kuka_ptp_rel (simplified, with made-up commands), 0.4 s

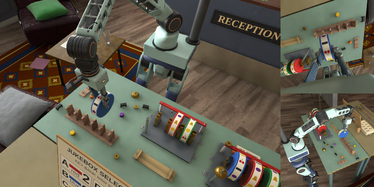R joints 34 47 49 75 -33 81 19, 571 -67 241, -14 0 -99, -8 -100 1, 34. Torso joints 425. Base. Camera 941 279 855, -59 -27 -76, -46 88 5

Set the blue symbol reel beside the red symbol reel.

PTP_REL {A1 0.46, A2 -9.76, A3 5.05, A4 15.80, A5 3.77, A6 -8.34, A7 9.89}
GRIP(0.0)
SET_torso({t1 -1.1})
